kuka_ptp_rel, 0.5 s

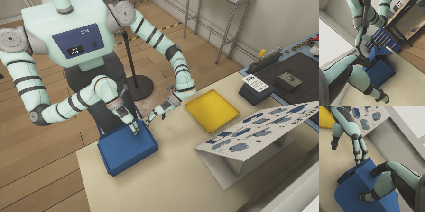R joints 62 17 -49 101 56 -115 97, 515 40 881, 6 1 -100, 98 18 6, 55, tips 13 5 104, 18 73 105, 4 73 105. L joints 42 44 -24 85 127 -78 -42, 531 146 856, 6 -41 -91, -12 90 -42, 81, tips 13 10 103, 18 -87 105, 3 -90 105. Torso joints 209. Base. Camera 859 9 1463, -52 26 -81, 49 87 -4

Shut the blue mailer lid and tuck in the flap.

R: PTP_REL {A1 0.23, A2 -0.04, A3 0.23, A4 0.00, A5 0.20, A6 -0.59, A7 0.23}
R: GRIP(54.7)
L: PTP_REL {A1 -0.70, A2 -1.85, A3 -0.43, A4 -2.43, A5 -1.09, A6 0.19, A7 -2.74}
L: SET_index({index_x -0.1, index_y -1.0, index_z -0.4})
